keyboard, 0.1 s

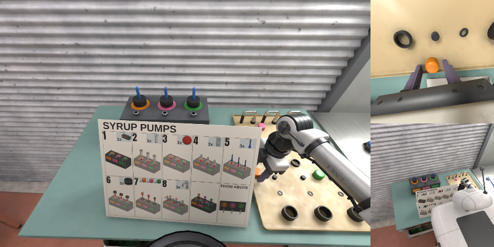R 254 540 320, -15 99 -1, 12 0 -99, 48. Base. Camera 567, 0 69 72, 100 0 0

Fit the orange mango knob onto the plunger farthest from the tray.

> f1 x40
